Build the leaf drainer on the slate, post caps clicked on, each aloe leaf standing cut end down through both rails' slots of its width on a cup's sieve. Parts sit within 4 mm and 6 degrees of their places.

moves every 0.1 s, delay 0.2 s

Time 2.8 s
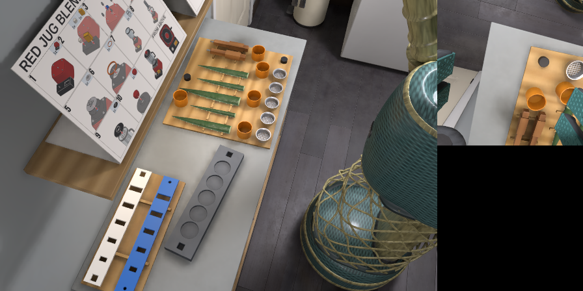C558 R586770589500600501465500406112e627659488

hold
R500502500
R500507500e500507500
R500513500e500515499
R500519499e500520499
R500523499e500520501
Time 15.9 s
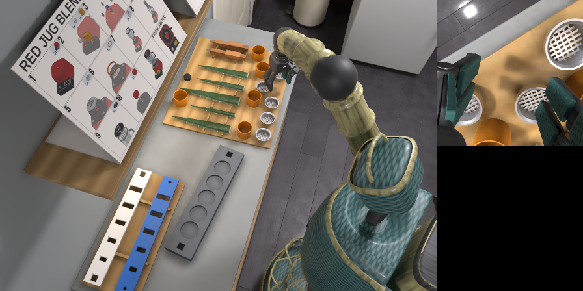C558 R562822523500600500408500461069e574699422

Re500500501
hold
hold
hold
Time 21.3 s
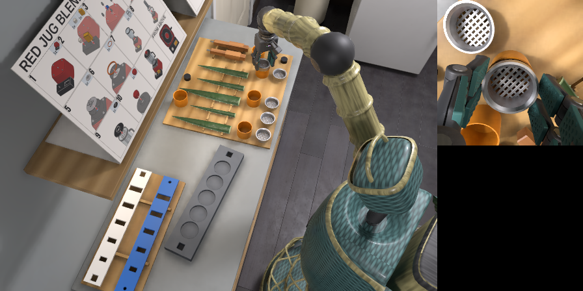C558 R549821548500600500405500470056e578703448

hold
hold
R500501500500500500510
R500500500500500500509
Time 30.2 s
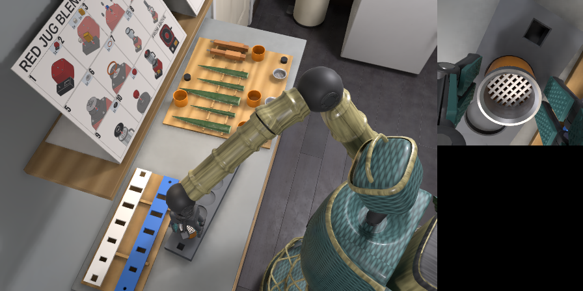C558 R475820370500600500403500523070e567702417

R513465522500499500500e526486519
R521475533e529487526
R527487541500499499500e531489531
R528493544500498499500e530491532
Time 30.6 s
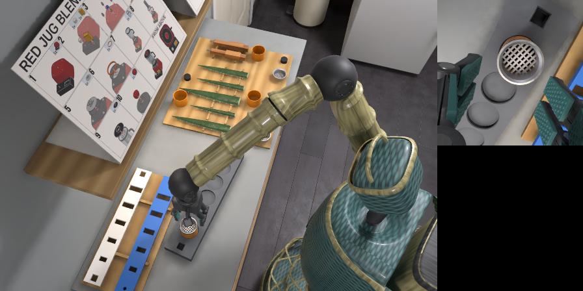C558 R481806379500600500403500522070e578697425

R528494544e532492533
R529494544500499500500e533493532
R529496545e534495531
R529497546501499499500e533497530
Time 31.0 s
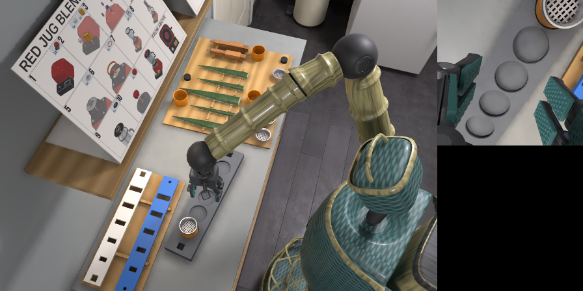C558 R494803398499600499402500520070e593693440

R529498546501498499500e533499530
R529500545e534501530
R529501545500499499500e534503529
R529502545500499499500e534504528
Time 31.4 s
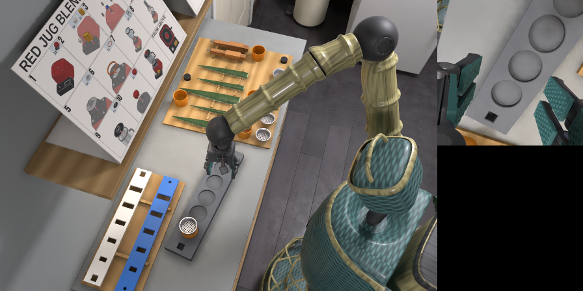C558 R507802418499600500402499518070e608693454

R529504545501498500500e534505527
R529506545e534507526
R529507545500499499500e533509525
R528509544500499499500e532510524
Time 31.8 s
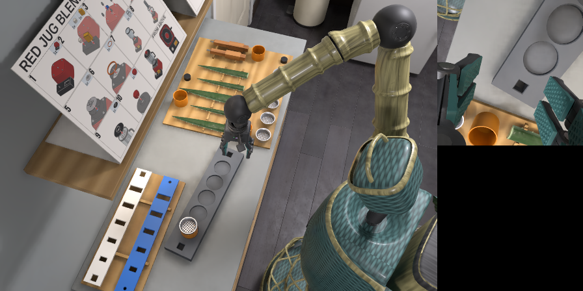C558 R520804438499600500401499516070e624695466

R528511544501499499500e532511524
R528512544501499499500e531513523
R528514543501498500500e531514522
R528516543e531515522
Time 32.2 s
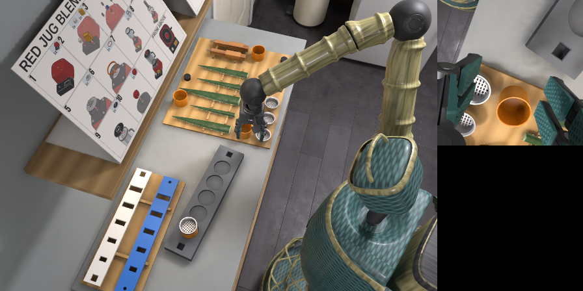C558 R533809457500600499401500514070e639701478

R528517543501499499500e530517521
R527516542501499499500e528518519
R524516539e526517516
R518516528501499500500
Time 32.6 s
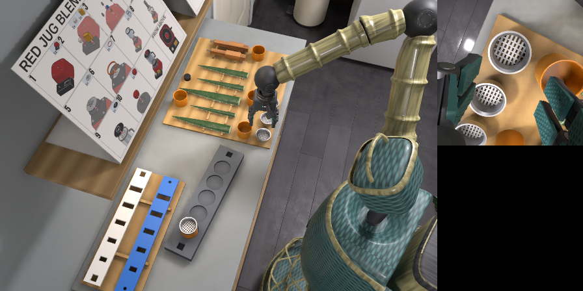C558 R545816476500600499401500512070e654709487

R510516516
R504509507
hold
hold
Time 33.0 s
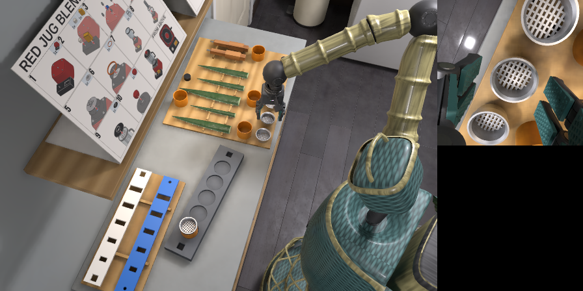C558 R551822484499600500401500511070e659713491

hold
hold
hold
R496505499
R493510498
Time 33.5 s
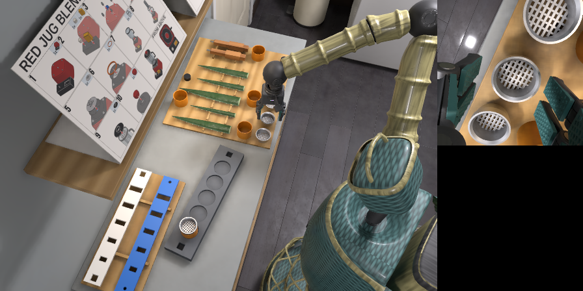C558 R551822484500600500401500511070e659713491

R495513498
R498511498e493503505
R500506499
hold
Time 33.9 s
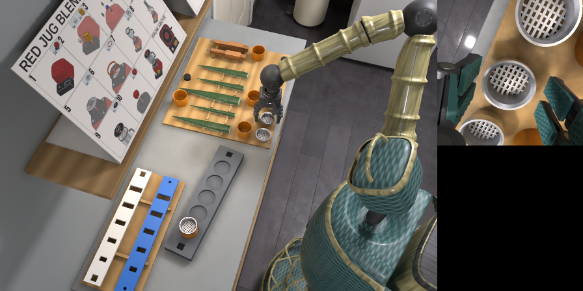C558 R549827484500600500401500511070e654713492

hold
R499499499500500500483
hold
R500500500
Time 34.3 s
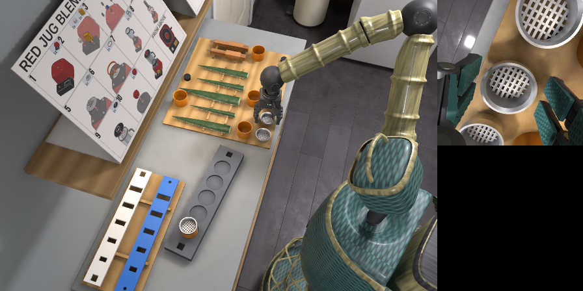C558 R549828484500600500401500511066e654713492

R501500500500500500495
hold
R500500500500500500495
hold
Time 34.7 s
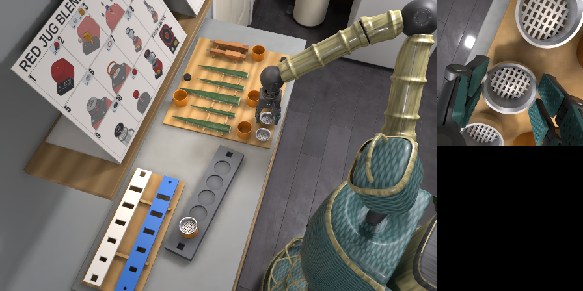C558 R549828484500600500401500511056e654713492

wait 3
R500490499
R499479499
R494470496500502500500e505493491
R487468492500505499500e496490489
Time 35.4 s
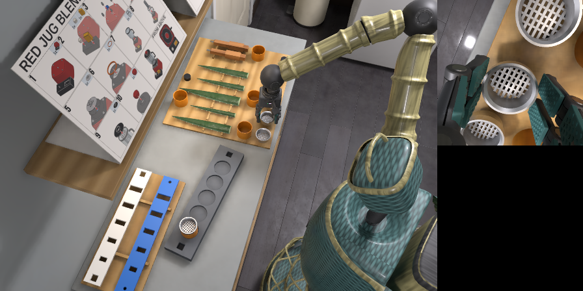C558 R549823484500600500401500511056e656712491

R476480485500510499500e477484485
R466493479500514500500e461482481
R463499477500515500500e457483480
R466500479500514501500e461487482
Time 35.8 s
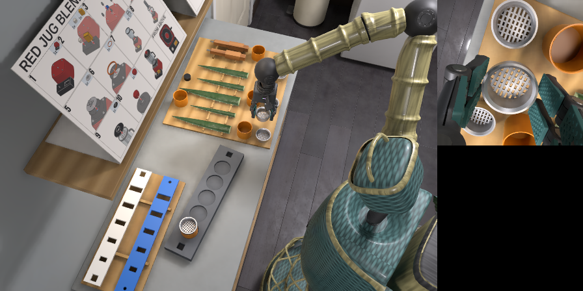C558 R541814479501600500402501522056e652708487

R474500484500511501500e470491486
R481500489500507501500e479495490
R490500494500504501500e490498495
hold
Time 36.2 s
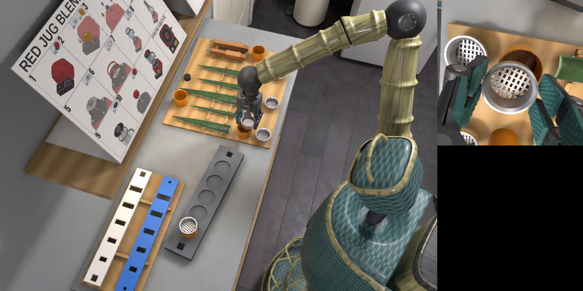C558 R527814471500600500409500541056e632701478

R500500499500500500500
hold
R499501499
R499507499
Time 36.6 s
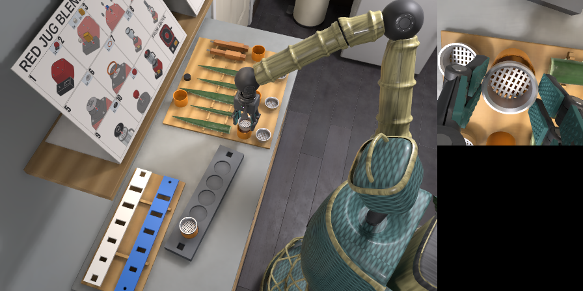C558 R526814470500600500409500542056e631701477

R499512499
R499514500
R500513500
R501507500
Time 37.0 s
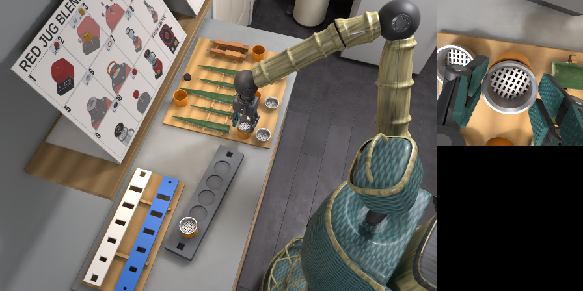C558 R526819470501600500409501542056e629701477

R500502500e500502503
hold
hold
R500502500500500500510
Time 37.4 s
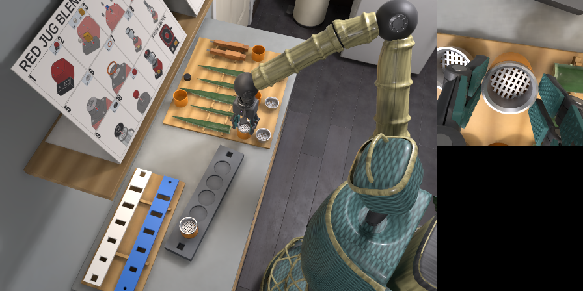C558 R526820470500600500409500542056e628702478

R500502500500500500508
hold
hold
R500501499
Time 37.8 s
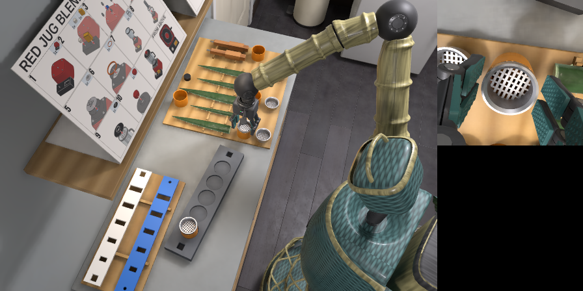C558 R526821470500600500409500542065e628702478

R500506499
R500510500
R500510500
R500506500
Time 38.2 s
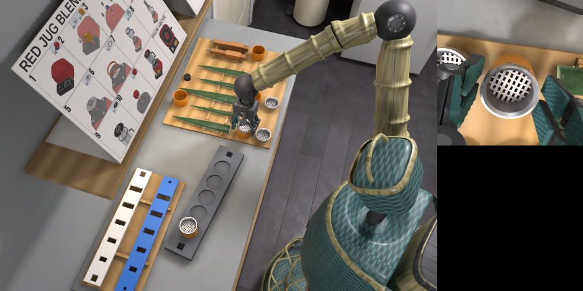C558 R526823470500600500409500542065e627702478

R500502499
hold
R500500500500500500488
R500500500
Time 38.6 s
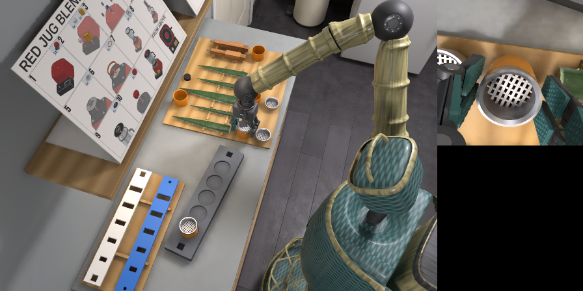C558 R526825470500600500409500542065e625703478

hold
hold
hold
R500500500500500500495
hold
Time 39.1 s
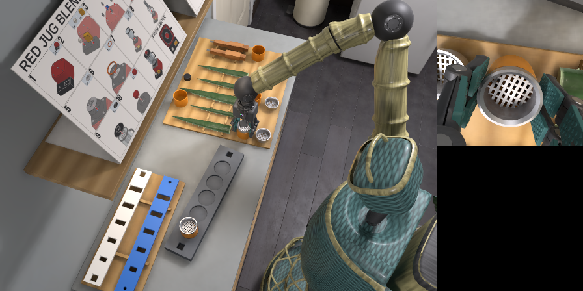C558 R526825470500600500409500542056e625703478

hold
R500486499e507499500
R499473497e513496497
R494466488e508492490
R488468477e499490484
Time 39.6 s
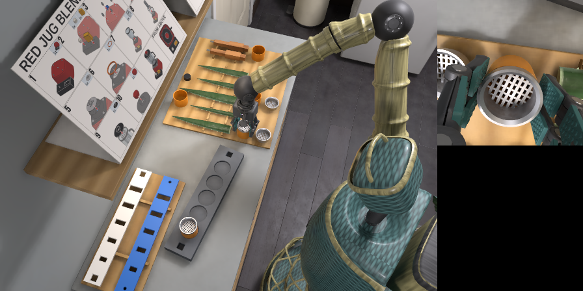C558 R526821470500600500409500542056e629702478

R481479464e485489480
R477492455e474491478
R475498452e469492476
R475498451e470493475
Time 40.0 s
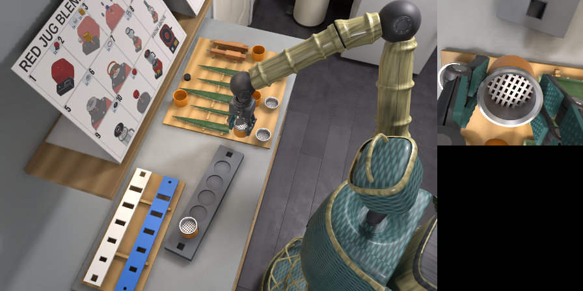C558 R521810460500600500409500542056e626698472

R476497451e471494475
R476497451e471496475
R475498452e471497475
R476498451e470498473
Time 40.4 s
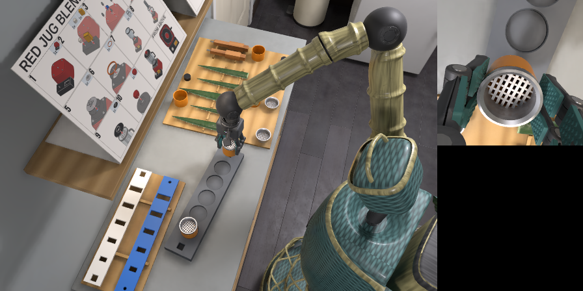C558 R509809436501600500409500542056e609694457

R475498451e471499472
R476498451500500501500e472500472
R476498452e473501472
R476497453e473503471
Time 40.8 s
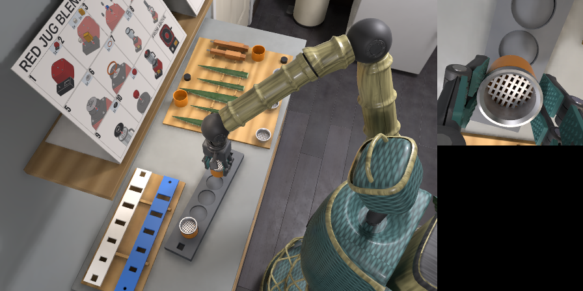C558 R498808415501600500409501542056e596693444

R476497452e473504470
R477500453e474505471
R482510464e476507477
R488520477e479509484
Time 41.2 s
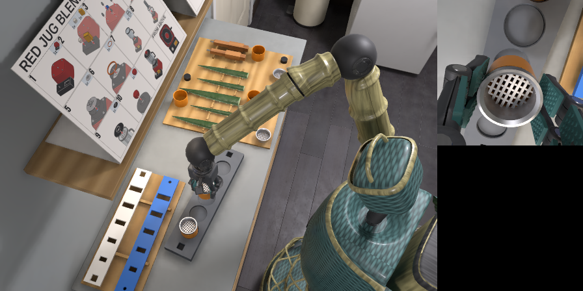C558 R487807394500600500409500542056e584695431

R494525490e483508492
R498524498e488506497
R500514500e493504500
hold
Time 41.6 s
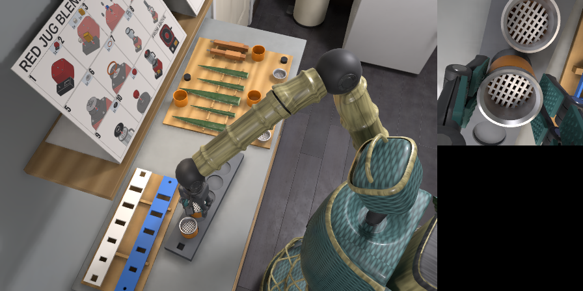C558 R482816385500600500409500542056e576698426

hold
hold
R501505501
R501510501
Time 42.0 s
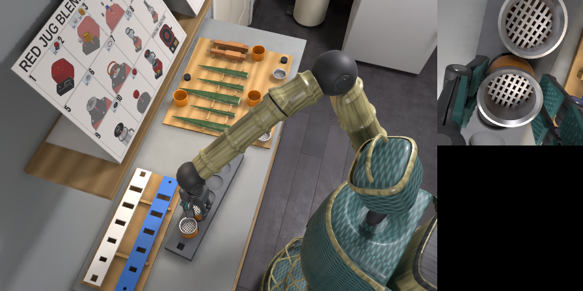C558 R482818385500600500409500542056e575698426

R501511501
R500508500
R500504499
hold
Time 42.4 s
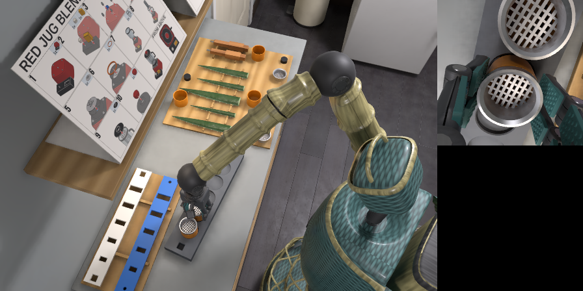C558 R483822385500600500409500542056e574699426

R500500500
hold
R500501500500500500514
hold
hold
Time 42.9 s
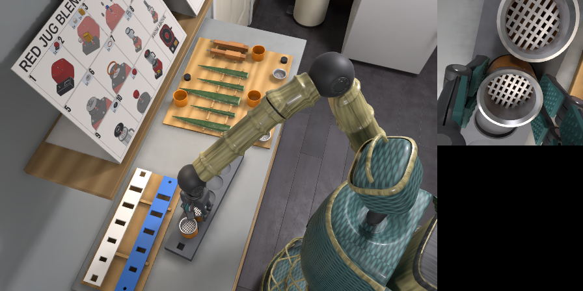C558 R483822385500600499409500542056e574699426

hold
R500499500
hold
hold
hold
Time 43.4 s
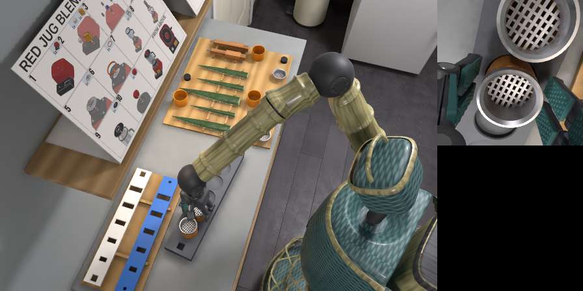C558 R483822385500600499409500542070e574699426

R500488500
R501477502e511494505
R509474511500499500500e518492513
R518480523500498500500e525491520
R525490533500498500500e528492526
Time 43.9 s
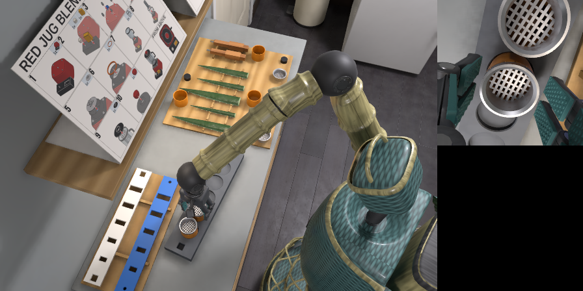C558 R483816386500600500409500542070e579697428

R529500538500497499500e527494529
R530505539500496499500e526495529
R530506540500497500500e528496529
R531505540501497500500e529498528
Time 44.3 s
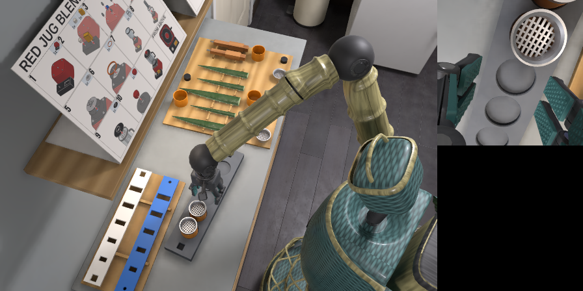C558 R495813401500600499407500538070e591694440

R531505540501497499500e529500528
R530505540500497499500e530501527
R530505540500497499500e531501527
R531505540501497500500e532502526
